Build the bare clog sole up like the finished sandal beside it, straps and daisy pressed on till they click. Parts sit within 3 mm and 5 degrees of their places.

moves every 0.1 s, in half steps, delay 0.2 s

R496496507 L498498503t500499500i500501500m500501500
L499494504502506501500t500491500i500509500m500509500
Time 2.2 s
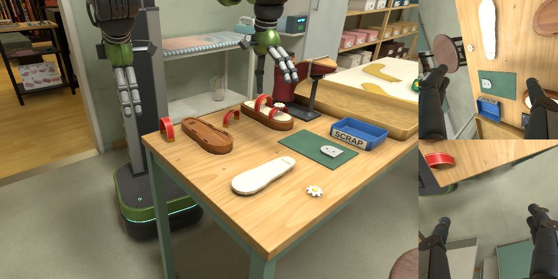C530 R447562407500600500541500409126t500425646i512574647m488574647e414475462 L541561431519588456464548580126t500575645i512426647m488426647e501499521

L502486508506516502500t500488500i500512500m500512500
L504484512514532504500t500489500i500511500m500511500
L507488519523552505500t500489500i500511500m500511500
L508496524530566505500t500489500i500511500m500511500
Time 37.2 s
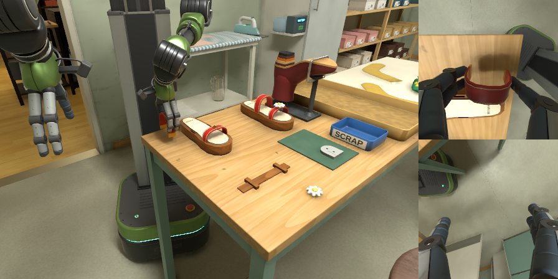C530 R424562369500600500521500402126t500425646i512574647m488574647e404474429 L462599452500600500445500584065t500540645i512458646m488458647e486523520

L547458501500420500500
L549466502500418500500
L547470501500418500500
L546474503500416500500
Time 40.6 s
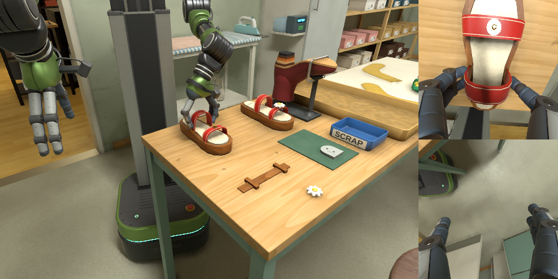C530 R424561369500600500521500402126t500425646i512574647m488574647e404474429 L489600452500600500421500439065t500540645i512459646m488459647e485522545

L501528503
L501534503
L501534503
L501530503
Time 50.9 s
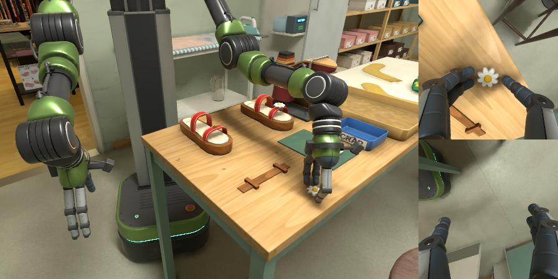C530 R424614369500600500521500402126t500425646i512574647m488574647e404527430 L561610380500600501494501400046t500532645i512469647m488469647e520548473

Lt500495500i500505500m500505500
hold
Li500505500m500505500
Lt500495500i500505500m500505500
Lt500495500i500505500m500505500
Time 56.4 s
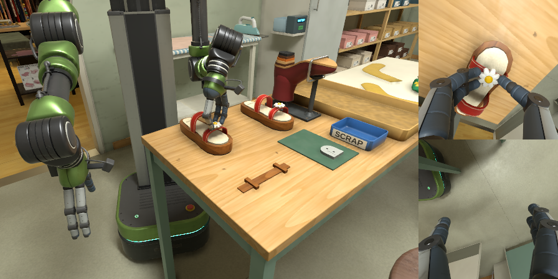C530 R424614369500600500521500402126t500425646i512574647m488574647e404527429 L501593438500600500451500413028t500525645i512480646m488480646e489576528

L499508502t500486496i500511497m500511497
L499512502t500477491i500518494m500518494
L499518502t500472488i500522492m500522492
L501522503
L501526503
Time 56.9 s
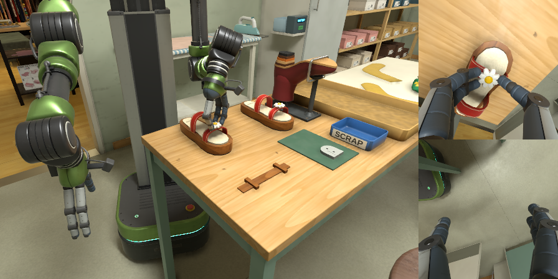C530 R424614369500600500521500402126t500425646i512574647m488574647e404527429 L501594438500600500451500413027t500524645i512480646m488480646e489576528

L501530503t500473488
L501530503
hold
L501520503
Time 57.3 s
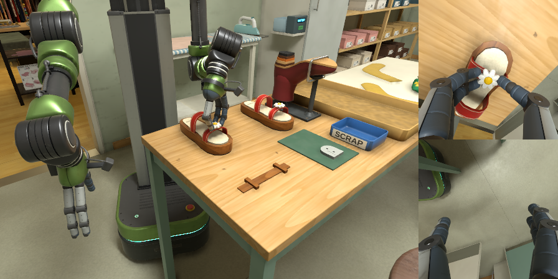C530 R424614370500600500521500402126t500425646i512574647m488574647e404527429 L501594438500600499451500413026t500523644i512480645m488480646e489576528

L501510503
L501502503
L503496503
hold
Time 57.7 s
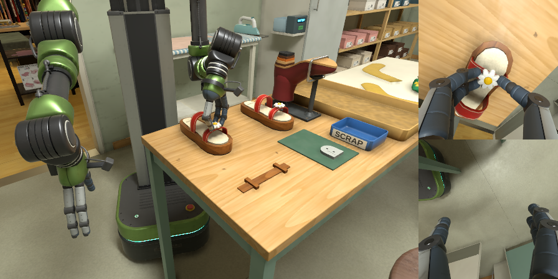C530 R424614370500600500521500402126t500425646i512574647m488574647e404526429 L501594438501600500452500413026t500523644i512480645m488480646e489576528

hold
hold
hold
L499494502t500478492i500518494m500519493
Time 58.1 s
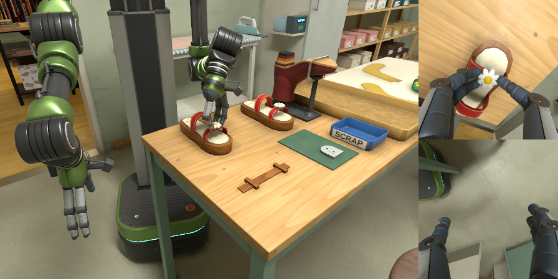C530 R424614369500600500521500402126t500425646i512574647m488574647e404527429 L501594438500600500451500413026t500523644i512480646m488479646e489576528

L500492500t500481494i500516495m500516495
Lt500484495i500514496m500514495
L498492499t500485496i500513496m500513496
Lt500486496i500512496m500512496
Lt500487496i500511496m500511496
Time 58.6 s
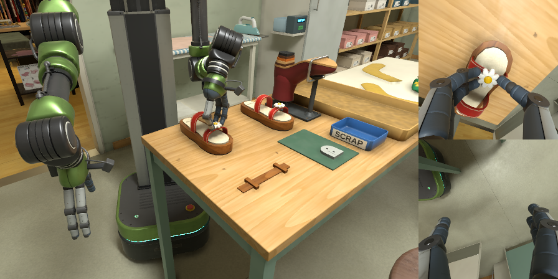C530 R424614369500600500521500402126t500425646i512574647m488574647e404527429 L501593438500600500452500413027t500523644i512479646m488479646e489576528

L499496502t500488496i500510497m500510497
hold
Lt500491498i500508498m500508498
L499500502t500497499i500503499m500503499
L499502502t500501500i500499500m500499500
Lt500502500i500498500m500498500
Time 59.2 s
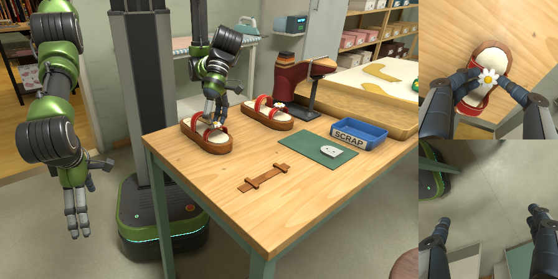C530 R424614369500600500521500402126t500425646i512574647m488574647e404527429 L501593437500600500452500413028t500524645i512479646m488479647e489576527

L499496504t500503500i500497500m500497500
L498474506t500504500i500496500m500496500
L495448509t500513500i500487500m500487500
L486416520t500520501i500480500m500479500
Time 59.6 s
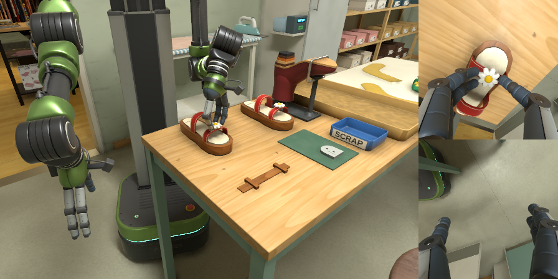C530 R424614369500600500521500402126t500425646i512574647m488574647e404527429 L501593437500600500451500413034t500527645i512476647m488476647e489576527

L476394534t500518501i500480500m500480500
L469388546t500511500
L466396549
L470418544
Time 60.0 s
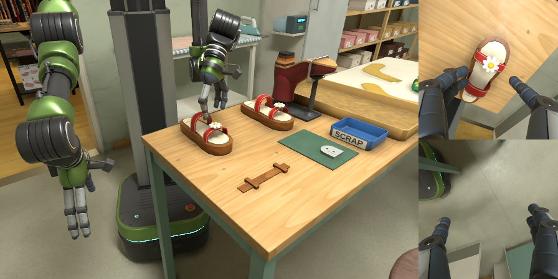C530 R424614369500600500521500402126t500425646i512574647m488574647e404527429 L499580440500600500451500413073t500546646i512457647m488456647e490576524

L475440535t500501500
L485464522i500499500
hold
hold
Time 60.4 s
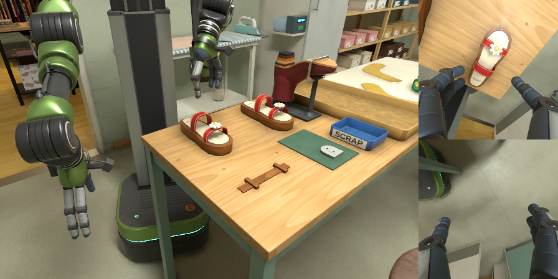C530 R424614369500600500521500402126t500425646i512574647m488574647e404527429 L494568447500600500452500413079t500549646i512453647m488453647e490575520

L499496504
hold
hold
hold
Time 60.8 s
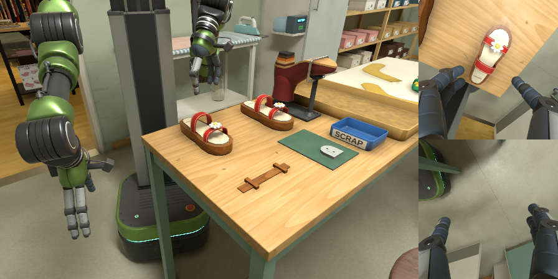C530 R424614369500600500521500402126t500425646i512574647m488574647e404527429 L494566448500600500451500413079t500549646i512452647m488453647e490575519

L499500502
hold
hold
hold
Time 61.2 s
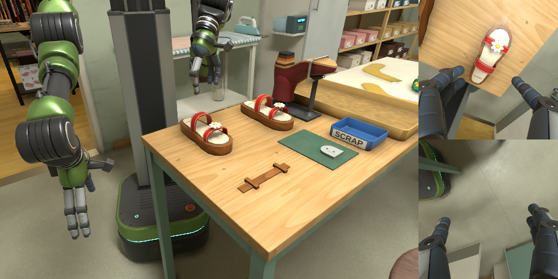C530 R424614369500600500521500402126t500425646i512574647m488574647e404527429 L494566448500600500451500413079t500549646i512452647m488453647e490575519

hold
hold
hold
hold
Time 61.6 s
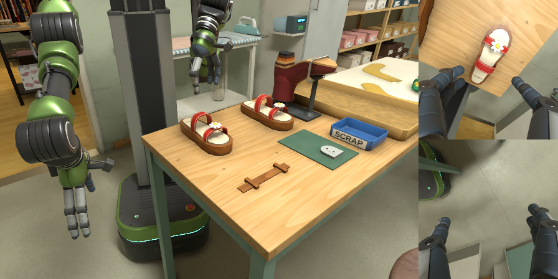C530 R424614369500600500521500402126t500425646i512574647m488574647e404527429 L494566448500600500451500413079t500549646i512452647m488453647e490575519

done
